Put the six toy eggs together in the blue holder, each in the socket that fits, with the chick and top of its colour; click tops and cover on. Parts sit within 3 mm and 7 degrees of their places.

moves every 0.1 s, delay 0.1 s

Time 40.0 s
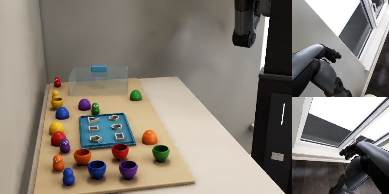C520 R732566717500600500537500593096t517487622i529606623m506607625r482607621e709586640 L640561754501600500463501407096t517513622i529394623m506393625r482393621e610585684

Re495500502 L496498497 B475499545
R497498498 B468499556
B463498563
B460497570
B457497575
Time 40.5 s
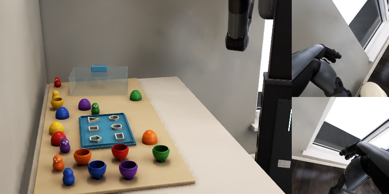C520 R712565715500600500521500598096t517487622i529606623m506607625r482607621e702586637 L615561737501600501479501402096t517513622i529394623m506393625r482393621e598585665

Re504500499 L500500499 B454497576
R500500500 B453496579
B454496579
B454496575
R501500500 B457497569
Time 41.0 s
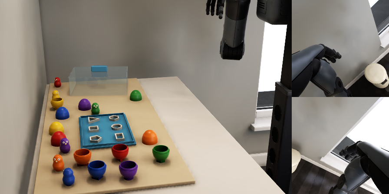C520 R679565706500600500492500600096t517487622i529606623m506607625r482607621e693586628 L580561698501600501508501400096t517513622i529394623m506393625r482393621e585585624

B461497564
B465497558
B470498548
B476498537
R501501501 L501500502 B482499527
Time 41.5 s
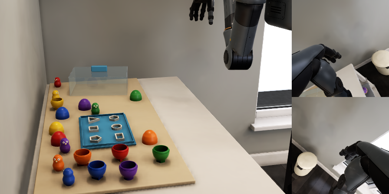C520 R655565689500600500467500595096t517487622i529606623m506607625r482607621e688586618 L561560658500600501533501406096t517513622i529394623m506393625r482393621e585585585

R502501502 B489499516
L501500503 B496499506
hold
hold
hold
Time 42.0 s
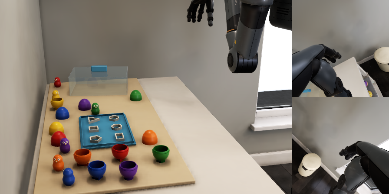C520 R652565686500600500463500593096t517487622i529606623m506607625r482607621e688586616 L559560651500600501537501407096t517513622i529394623m506393625r482393621e585585581

hold
hold
hold
hold
L500501501
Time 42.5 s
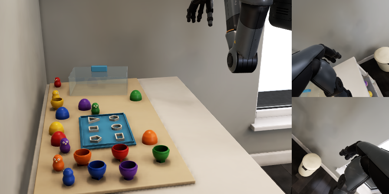C520 R652565686499600500463500593096t517487622i529606623m506607625r482607621e687586616 L559560651500600501537501407096t517513622i529394623m506393625r482393621e585585581

hold
L500499499 B500500500
Lr500502501
Lr502525501
Lr505555485
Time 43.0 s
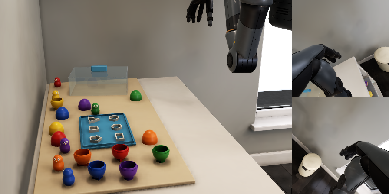C520 R652565686499600500463500593096t517487622i529606623m506607625r482607621e687586616 L559560651500600501537501407096t517513622i529394623m506393625r482393621e585585581

Lr505561459
Lr503541446
hold
Lr500502482
Lr500500495
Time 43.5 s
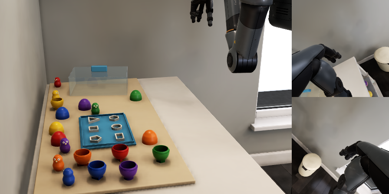C520 R652565686499600500463500593096t517487622i529606623m506607625r482607621e687586616 L559560651500600501537501407096t517513622i529394623m506393625r487460572e585585581

L498500500t500497501i500503501m500503500
L489499497500498500500t500492502i499508501m500509500e507499506
L479498493500496500500t500488502i499511501m500512500e500499505
L469499491500494500500t500490501i499512500m500512500e478499495
L459499488500492500500t500488500i499511500m500512500e461498485
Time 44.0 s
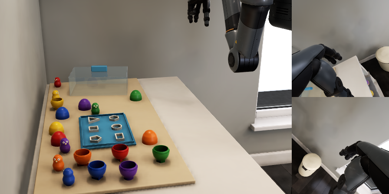C520 R652565686499600500463500593096t517487622i529606623m506607625r482607621e687586616 L554560649500600501540501408088t517506624i528402625m506401625r487460567e586585583

L452499485500490500500t500490500i499511500m500512500e456495479
L449499484500490500500t500491500i500505500m500505500e464494482
L448498483500490500500t500496500i500504500m500505500
L449498483500490501500t500497500m500502500
L450499484500490501500t500495500i500504500m500504500r500500499
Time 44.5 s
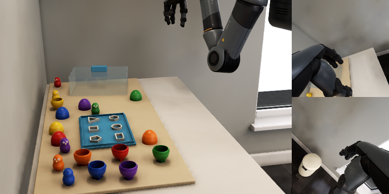C520 R651565686499600500463500593096t517487622i529606623m506607625r482607621e687586616 L528559642501600500555500416061t517492624i527415625m506414625r487460567e567582576

L449500483500490501500t500500499i500501500m500501500r500500499
L448500481500489501500t500495500i500503500m500503500
L449500481500489501500t500501500i500499500m500499500r500500501
L450499481500490501500r500500501
L450500481499490501500
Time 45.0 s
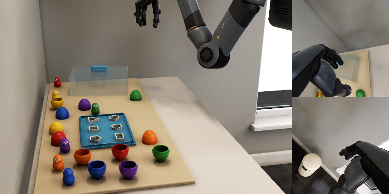C520 R651565686499600500463500593096t517487622i529606623m506607625r482607621e687586616 L500559632501600501570500429053t517488624i527418625m506418625r487460566e557579575

L450500481499490501500
L450500480500490501500
L450502479500490501500
L450503479500489501500
L451504479500489501500
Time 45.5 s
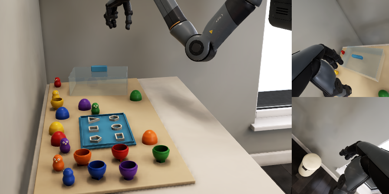C520 R651565686499600500463500593096t517487622i529606623m506607625r482607621e687586616 L469559620501600500584499445057t517490624i527417625m506416625r487460567e544570574

L452505479500490501500
L451507480499490502500
L451509479499490502500
L452511479500490501500
L452513479500489501500
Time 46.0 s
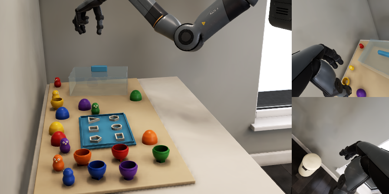C520 R652565686499600500463500593096t517487622i529606623m506607625r482607621e687586616 L445562610501600500592499460057t517490624i527417625m506416625r487460567e536562573

L453516479499489502500
L455519481499490502500
L461523483499491501500
L469525486499492502500
L480524491499493502500
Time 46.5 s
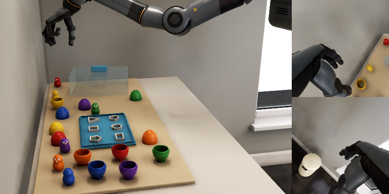C520 R651565686499600500463500593096t517487622i529606623m506607625r482607621e687586616 L420572600502600501598498479057t517490624i527417625m506416625r487460567e526548575

L490520495499495502500
L496512498
L499504500
L500500501500500500500
hold
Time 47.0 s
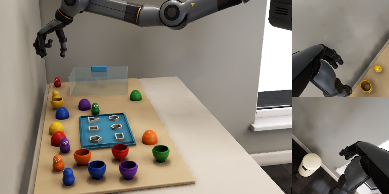C520 R652565686499600500463500593096t517487622i529606623m506607625r482607621e687586616 L413580597500600500599500486057t517490624i527417625m506416625r487460567e524544576

L500500500
hold
R500504500e500504500 L500504500e501505499
R500511500e500511500 L500510500e500512499
R500517500e500518500 L500517500e500519500
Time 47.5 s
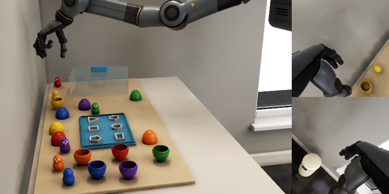C520 R652567686499600500463500593096t517487622i529606623m506607625r482607621e687586616 L413582597500600500599500486057t517490624i527417625m506416625r487460567e524545576

R500522500e501521498 L500522500e501522500
R500527500e503522494 L500527500e501523500
R500524500e502521496 L500524500e501522500
R501520500e500520500 L501520500e500521500
R501521500e501520500 L501520500e500521500
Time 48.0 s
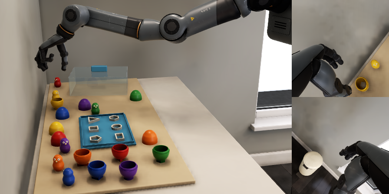C520 R652581686500600500463500593096t517487622i529606623m506607625r482607621e688600615 L413595597500600500599500486057t517490624i527417625m506416625r487460567e524558576

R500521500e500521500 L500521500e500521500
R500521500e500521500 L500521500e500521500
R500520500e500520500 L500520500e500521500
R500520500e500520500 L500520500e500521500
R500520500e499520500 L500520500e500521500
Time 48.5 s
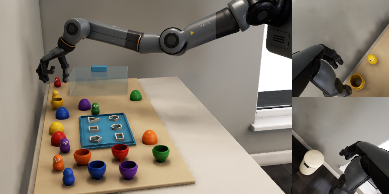C520 R652591686500600500463500593096t517487622i529606623m506607625r482607621e688609614 L413606597500600500599500486057t517490624i527417625m506416625r487460567e524567576

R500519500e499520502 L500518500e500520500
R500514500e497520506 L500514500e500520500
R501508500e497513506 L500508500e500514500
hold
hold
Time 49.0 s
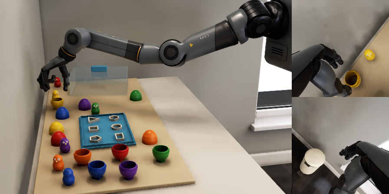C520 R652599686500600500463500593096t517487622i529606623m506607625r482607621e687619616 L413614597500600500599500486057t517490624i527417625m506416625r487460567e524578576

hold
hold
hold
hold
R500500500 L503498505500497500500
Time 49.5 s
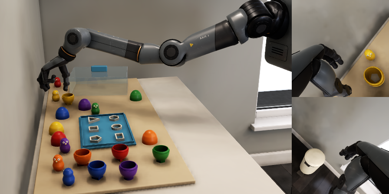C520 R652599686500600500463500593096t517487622i529606623m506607625r482607621e687619616 L413614597500600500599500486057t517490624i527417625m506416625r487460567e524577576

L506496510500494500500
L508497515500492500500
L510498519499491500500
L512500521499489500500
L511502520500489500500
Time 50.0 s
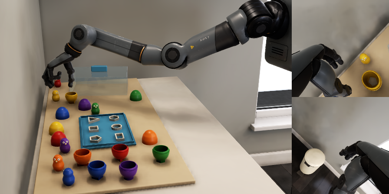C520 R652599686500600500463500593096t517487622i529606623m506607625r482607621e687619616 L418612604500600500600500500057t517490624i527417625m506416625r487460567e526581579

L509503517500491500500
L506504512500494500500
L503503506500497500500
L501501501
hold
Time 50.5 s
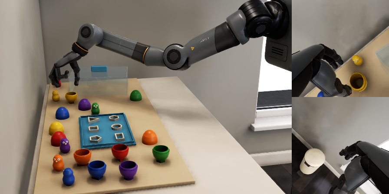C520 R652599686500600500463500593096t517487622i529606623m506607625r482607621e687619616 L421614611500600500599500512057t517490624i527417625m506416625r487460567e528583584

hold
L500491495
L500483489
L501483476
L501489466
L500497467
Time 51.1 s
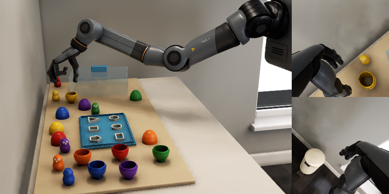C520 R652599686499600500463500593096t517487622i529606623m506607625r482607621e687619616 L421608603500600500599500512057t517490624i527417625m506416625r487460567e528583581

L500502474
L501503487
hold
hold
L500500500
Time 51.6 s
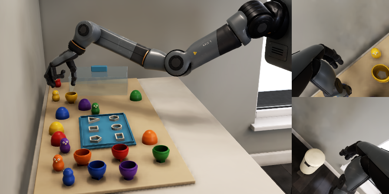C520 R651599686499600500463500593096t517487622i529606623m506607625r482607621e687619616 L421608594500600500599500512057t517490624i527417625m506416625r487460567e529586575

L500501502
L501506513500498500500
L503512525500497500500
L504515531500496500500
L504515532500496500500
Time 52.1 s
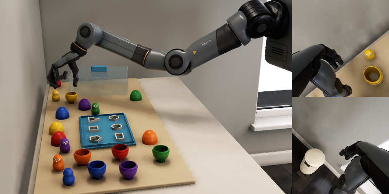C520 R652599686500600500463500593096t517487622i529606623m506607625r482607621e687619616 L422613603500600500599500516057t517490624i527417625m506416625r487460567e529586580

L504515531500496500500
L503515528500497500500
L502521517
L501525505
L501522500
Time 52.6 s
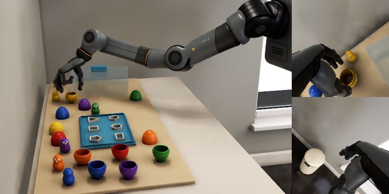C520 R652599686499600500463500593096t517487622i529606623m506607625r482607621e687619616 L424622615501600499598500520057t517490624i527417625m506416625r487460567e530585586

L500514499
hold
L500501500
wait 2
Lt500498500i500503500m500503500
Lt500496500i500505500m500505500
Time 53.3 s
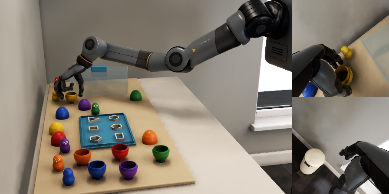C520 R652599686500600500463500593096t517487622i529606623m506607625r482607621e687619616 L424627615500600500598500520057t517490624i527417625m506416625r487460567e531586586

Lm500505500
Lt500496500i500505500m500505500
Lt500496500i500505500m500505500
Lt500496500i500505500m500505500
Lt500501500i500500499m500505500
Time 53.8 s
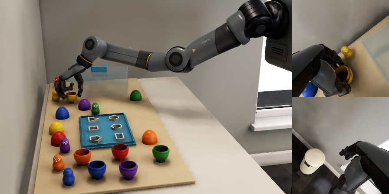C520 R652599686500600500463500593096t517487622i529606623m506607625r482607621e687619616 L424627615500600500598500520045t517485624i526423625m506424625r487460567e531586586

Li500499500m500505500
Lt500494499i500503499m500502499r500500499
Lt501482497i499509499m500505498r500500497
Lt502472494i499514498m500509496
Lt502473494m500512496r500500497
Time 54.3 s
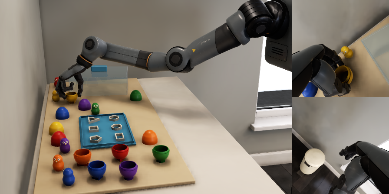C520 R652599686500600500463500593096t517487622i529606623m506607625r482607621e687619616 L424627615500600500598500520042t517484623i526424624m506426624r487460565e531586586

Lt502473494i499515497m500513496r500500497
L501498500r500500497
L501496500t503474494r500500497
L501489498t503476495i499513498m500511497r500500497
L502482495t503481497i499510499m500508498
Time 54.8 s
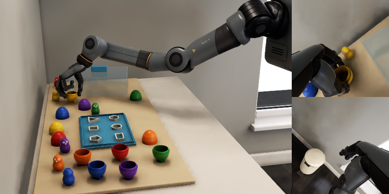C520 R652599686500600500463500593096t517487622i529606623m506607625r482607621e687619616 L424626615500600500598500520041t516483623i526425624m506427624r487460561e531586586

L506479484r500499497
L511480473500501500500
L515484463500503500500t503480496i499511498m500509498r500499498
L517488458500505500500t503477495i499513497m500510497r500499499
L517492455500505500500t503474494i499514497m500512497r500499499
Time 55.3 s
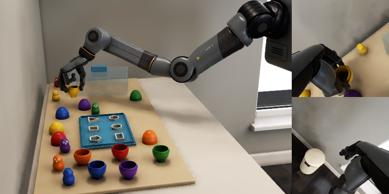C520 R652599686500600500463500593096t517487622i529606623m506607625r482607621e687619616 L429616601499600500599501517041t517483623i526425625m506427624r487458557e534593578

L518496454500505499500t503473494i499515497m500512496r500499499
L519499454500505499500
L518500454500505499500
L518501454500505499500
L518501454500506500500
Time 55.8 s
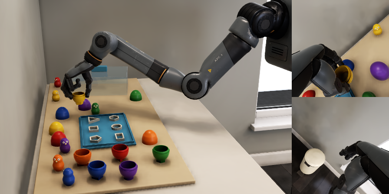C520 R652599686500600500463500593096t517487622i529606623m506607625r482607621e687619616 L439614576500600500600500507041t517483624i526425625m506427624r486457556e542602562

L519501454500506500500
L519501454500505499500
L518502454499505499500
L518502454499505499500
L518503454500505500500
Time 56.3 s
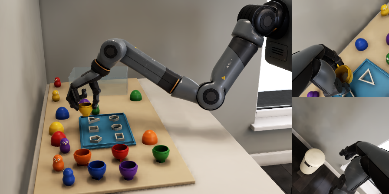C520 R652599686500600500463500593096t517487622i529606623m506607625r482607621e687619616 L450616547500600500600500496041t517483624i526425625m506427624r486457556e554607545

L518504455501505500500
L517505458500504500500
L514505463500504499500
L511508473500503499500
L507510484t503475494i499513497m500510497
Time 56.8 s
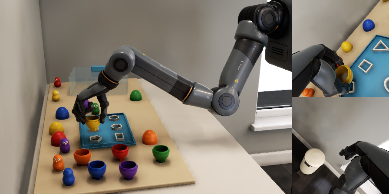C520 R652599686499600500463500593096t517487622i529606623m506607625r482607621e687619616 L458618527500600500599500488041t517483624i526425625m506427624r486457556e560607537

L503507492t503477496i499512498m500509498
Lt503481497i499510498m500508498
hold
L500500501500501500500
Lt502480496
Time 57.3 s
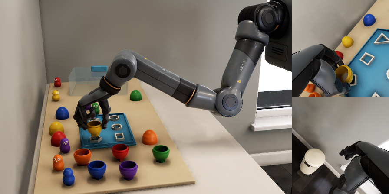C520 R652599686499600500463500593096t517487622i529606623m506607625r482607621e687619616 L459621524500600500599500487041t518484624i526425625m506427624r486457556e562608535

hold
hold
L500501499501502500500
L500502499501503500500
L500504499501502500500
L500505500
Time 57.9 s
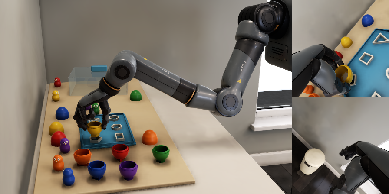C520 R652599686500600500463500593096t517487622i529606623m506607625r482607621e687619616 L459621524500600501599500484041t518484624i526425625m506427624r486457556e562607535

L500506500
L500506500
L500505500
L500505500t501481497i499511498
L500505500
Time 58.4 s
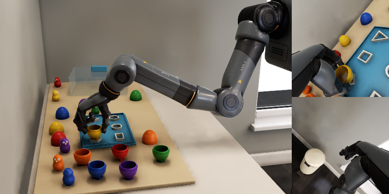C520 R652599686500600500463500593096t517487622i529606623m506607625r482607621e687619616 L459624524500600501599500483041t518484624i526425625m506427624r486457556e563608535

L500505500
hold
Lt501479496i499511498
L500502500t502476495i499512497m500509497
Lt502474494i499514497m500511497
Lt502479496i499511498m500508498
Lt501493500i500504500m500503500
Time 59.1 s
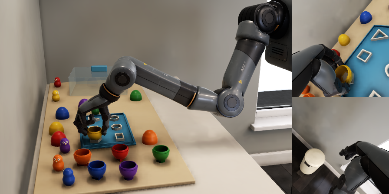C520 R652599686499600500463500593096t517487622i529606623m506607625r482607621e687619616 L459626524500600501599500484042t517484624i526425625m506427625r486457556e563608535

Lt500501500i500499500m500499500
Lt500502500i500499500m500499500
Lt500502500i500498500m500498500
Lt500502500i500498500m500497500
Lt500505500i501494500m500493500r500501502
Li501494500m500491500r500501505
Lt500503500r500503506
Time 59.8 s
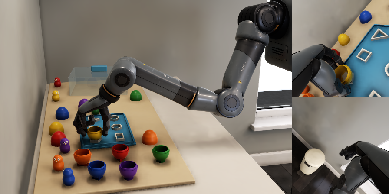C520 R652599686500600500463500593096t517487622i529606623m506607625r482607621e687619616 L459626524500600501599500484052t517489624i527420625m506421625r487458557e563608535

Lr500502506
L500498500m500499500r500501505
L501490499t500499500r500500504
L502480497
L508473490500495500500
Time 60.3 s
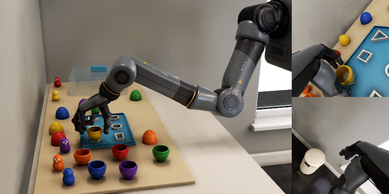C520 R651599686500600500463500593096t517487622i529606623m506607625r482607621e687619616 L459622524500600501599500483057t517490624i527417625m506416625r487460566e563607534

L515473480499490500500
L521477470499486500500
L526482464499484500500
L529487459500482500500
L530492458500482500500
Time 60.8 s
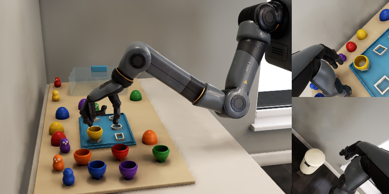C520 R652599686500600500463500593096t517487622i529606623m506607625r482607621e687619616 L470611509499600500600501507057t517490624i527417625m506416625r487460566e566607531

L528496461500483499500
L526500464500484499500
L520503472500488500500
L515504479499491500500
L508502489
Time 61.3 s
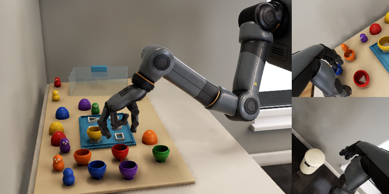C520 R652599686500600500463500593096t517487622i529606623m506607625r482607621e687619616 L483610490499600501594500535057t517490624i527417625m506416625r487460566e574609529

hold
hold
hold
L500500500
L500501501500499500500
L497508509
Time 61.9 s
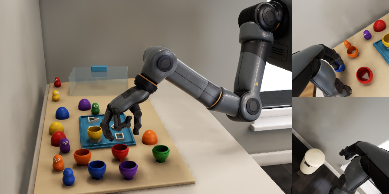C520 R652599686500600500463500593096t517487622i529606623m506607625r482607621e687619616 L484611488500600500593500537057t517490624i527417625m506416625r487460566e576609529

L494515517
L492518520
L492519519
L496523512
L500526504
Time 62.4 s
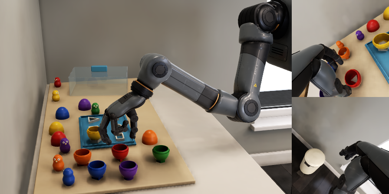C520 R652599686500600500463500593096t517487622i529606623m506607625r482607621e687619616 L481618496500600500593500538057t517490624i527417625m506416625r487460566e577612534

L500521500
L500514499
L500507500
hold
hold
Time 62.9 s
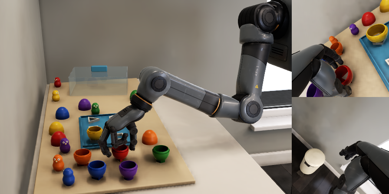C520 R652599686500600500463500593096t517487622i529606623m506607625r482607621e687619616 L481628497500600500593500538057t517490624i527417625m506416625r487460566e579614537

hold
Lt500495500i500505500m500505500
hold
Li500505500m500505500
Lt500496500i500505500m500505500
Lt500496500i500505500m500505500
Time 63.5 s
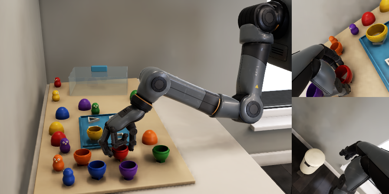C520 R652599686500600500463500593096t517487622i529606623m506607625r482607621e687619616 L481628497500600500593500538048t517486624i526422625m506421625r487460566e580614537

Li500505500m500505500
Lt500501500i500499500m500505500
Lt500499500i500501500m500501500
Lt501488498i500505499m500504498r500500499
Lt502477496i499510498m500508497r500500497
